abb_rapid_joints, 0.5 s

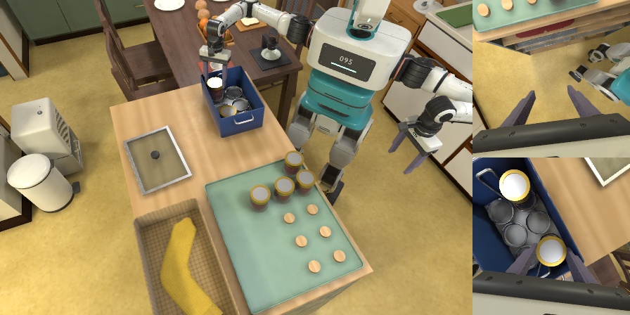R joints 107 110 -98 118 -90 91 -8, 299 -505 106, 15 5 -99, 29 -96 0, 73. L joints 108 79 -88 128 -75 103 11, 322 329 179, 0 0 -100, -64 -77 0, 84. Torso joints 385. Base. Camera 1158 180 1068, -48 -32 -82, -55 83 0
T_ROB_R: MoveAbsJ [107.2,110.4,-97.9,118.2,-89.9,91.1,-8.5], vmax, fine, tool0;
T_ROB_R: g_MoveTo 73.0;
T_ROB_L: MoveAbsJ [107.8,79.4,-87.9,128.0,-74.8,103.3,11.0], vmax, fine, tool0;
T_ROB_L: g_MoveTo 84.0;
Set_torso [384.5];
Set_base [0.0,0.0,0.0];

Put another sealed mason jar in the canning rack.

T_ROB_R: MoveAbsJ [105.9,110.8,-99.6,118.5,-91.0,88.2,-8.7], vmax, fine, tool0;
T_ROB_R: g_MoveTo 88.0;
T_ROB_L: MoveAbsJ [107.8,79.3,-87.9,128.0,-74.8,103.4,11.1], vmax, fine, tool0;
